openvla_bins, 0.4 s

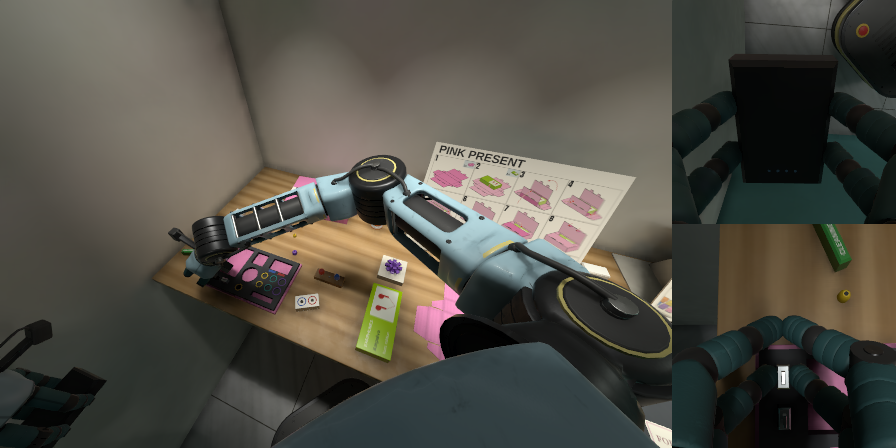R -334 113 574, -52 39 76, 36 -70 61, 0, tips 19 -7 131, 19 6 131, -19 10 132, -19 -11 132. L -423 275 338, 0 65 76, 96 22 -19, 51, tips 19 33 130, 19 -34 131, -19 -35 131, -19 33 131. Base. Head -29 49. Camera 565, 0 -66 -75

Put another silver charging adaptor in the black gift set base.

129 130 129 128 128 128 0 128 128 128 128 128 128 128 128 128 128 128 128 128 128 128 128 128 128 83 128 128 128 128 128 128 128 128 128 128 128 128 128 128 128 128 128
